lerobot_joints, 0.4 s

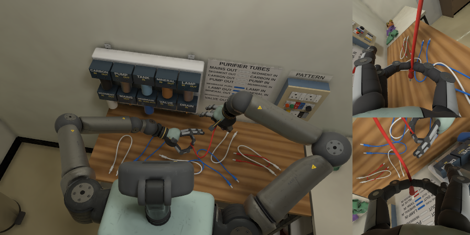R joints 131 44 -112 118 -68 18 109, 521 -159 359, 24 18 -95, 50 82 28, 0, tips 0 -11 129, 23 77 145, 0 7 131, -23 77 146. L joints 81 38 -112 101 -4 26 112, 490 -70 182, -8 -93 -36, -71 31 -63, 1, tips 0 12 129, 23 -79 145, 0 -7 130, -23 -79 145. Torso joints 776. Base. Camera -131 -68 1329, 56 8 -83, 16 -99 2
{"right_j1.pos": 130.8, "right_j2.pos": 43.7, "right_j3.pos": -111.6, "right_j4.pos": 117.7, "right_j5.pos": -68.4, "right_j6.pos": 18.1, "right_j7.pos": 108.5, "right_grip.pos": 0, "right_thumb_x.pos": 0.0, "right_thumb_y.pos": -10.7, "right_thumb_z.pos": 129.1, "right_index_x.pos": 23.0, "right_index_y.pos": 76.9, "right_index_z.pos": 145.3, "right_middle_x.pos": 0.0, "right_middle_y.pos": 7.1, "right_middle_z.pos": 131.5, "right_ring_x.pos": -23.0, "right_ring_y.pos": 77.0, "right_ring_z.pos": 145.5, "left_j1.pos": 81.1, "left_j2.pos": 38.3, "left_j3.pos": -112.5, "left_j4.pos": 100.9, "left_j5.pos": -4.1, "left_j6.pos": 25.6, "left_j7.pos": 111.6, "left_grip.pos": 1, "left_thumb_x.pos": 0.0, "left_thumb_y.pos": 12.2, "left_thumb_z.pos": 128.8, "left_index_x.pos": 23.0, "left_index_y.pos": -79.1, "left_index_z.pos": 145.0, "left_middle_x.pos": 0.0, "left_middle_y.pos": -6.8, "left_middle_z.pos": 130.4, "left_ring_x.pos": -23.0, "left_ring_y.pos": -79.1, "left_ring_z.pos": 145.0, "t1.pos": 776.4, "forward.pos": 0.0, "left.pos": 0.0, "turn_left.pos": 0.0}

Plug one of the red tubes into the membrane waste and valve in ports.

{"right_j1.pos": 128.3, "right_j2.pos": 40.2, "right_j3.pos": -111.0, "right_j4.pos": 117.5, "right_j5.pos": -62.8, "right_j6.pos": 16.0, "right_j7.pos": 105.3, "right_grip.pos": 0, "right_thumb_x.pos": 0.0, "right_thumb_y.pos": -0.2, "right_thumb_z.pos": 122.5, "right_index_x.pos": 23.0, "right_index_y.pos": 77.0, "right_index_z.pos": 145.2, "right_middle_x.pos": 0.0, "right_middle_y.pos": -9.9, "right_middle_z.pos": 119.5, "right_ring_x.pos": -23.0, "right_ring_y.pos": 76.9, "right_ring_z.pos": 145.6, "left_j1.pos": 94.0, "left_j2.pos": 42.4, "left_j3.pos": -119.3, "left_j4.pos": 106.0, "left_j5.pos": -13.4, "left_j6.pos": 24.1, "left_j7.pos": 102.0, "left_grip.pos": 0, "left_thumb_x.pos": 0.0, "left_thumb_y.pos": -2.9, "left_thumb_z.pos": 118.8, "left_index_x.pos": 23.0, "left_index_y.pos": -79.5, "left_index_z.pos": 144.8, "left_middle_x.pos": 0.0, "left_middle_y.pos": 16.7, "left_middle_z.pos": 112.3, "left_ring_x.pos": -23.0, "left_ring_y.pos": -79.5, "left_ring_z.pos": 144.8, "t1.pos": 776.8, "forward.pos": 0.0, "left.pos": 0.0, "turn_left.pos": 0.0}
